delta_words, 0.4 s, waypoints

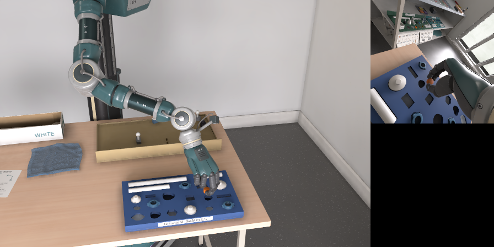R 64 790 998, 0 100 1, 54 1 -84, 13, tips 15 33 124, 24 60 125, 6 61 125, -11 43 56, -22 42 51. Base. Camera 1600, 0 49 87, 100 0 0

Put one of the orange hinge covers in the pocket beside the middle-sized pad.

R right 8 down 27 near 36 cw 3 close 13t501511497i499494498m500495498r500500500l501500500 B500500500
